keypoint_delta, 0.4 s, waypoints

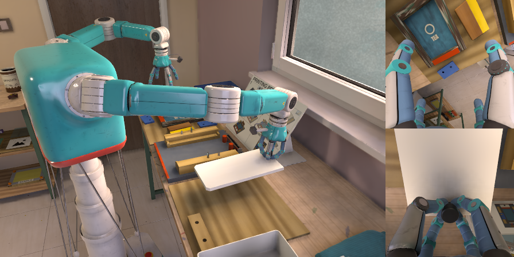R 252 590 866, -13 99 -4, 44 9 89, 11, tips 0 -13 122, 12 0 122, 0 11 120, -11 0 121. L -157 468 1352, 0 100 0, 55 0 -84, 126, tips 0 73 123, 73 0 123, 0 -73 123, -73 0 123. Base. Camera 703, -2 48 88, 100 3 0

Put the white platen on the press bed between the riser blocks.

R471483554508500498487498482t500529476i460499460m500465467r537499467 L499500500501500500501500500 B500500500
